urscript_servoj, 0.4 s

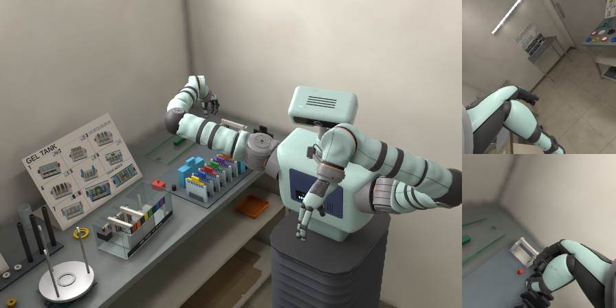R joints 90 87 103 93 -98 -59 40, -205 -673 1088, -1 -7 -100, -100 -4 1, 24, tips 13 21 105, 18 58 106, 3 58 106. L joints 136 73 -81 96 138 -112 90, 454 187 1352, 0 0 -100, -100 0 0, 81, tips 13 10 103, 18 -89 104, 3 -90 105. Torso joints 264. Base. Camera 1356 685 2203, -66 -53 -54, -60 80 -4
servoj([1.5762, 1.5149, 1.8040, 1.6183, -1.7127, -1.0361, 0.6907]) # right
rq_move(179) # right
set_thumb([0.013, 0.021, 0.105]) # right
set_index([0.018, 0.058, 0.106]) # right
set_middle([0.003, 0.058, 0.106]) # right
servoj([2.3658, 1.2800, -1.4085, 1.6761, 2.4083, -1.9608, 1.5671]) # left
rq_move(0) # left
set_thumb([0.013, 0.010, 0.103]) # left
set_index([0.018, -0.089, 0.104]) # left
set_middle([0.003, -0.090, 0.105]) # left
set_torso([0.264])
set_base([0.000, 0.000, 0.0000])

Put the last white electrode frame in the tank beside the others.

servoj([1.5500, 1.8465, 1.8606, 1.3134, -1.7665, -0.9935, 0.6769]) # right
rq_move(180) # right
servoj([2.3648, 1.2796, -1.4086, 1.6751, 2.4070, -1.9605, 1.5661]) # left
set_base([0.000, 0.000, 0.0006])
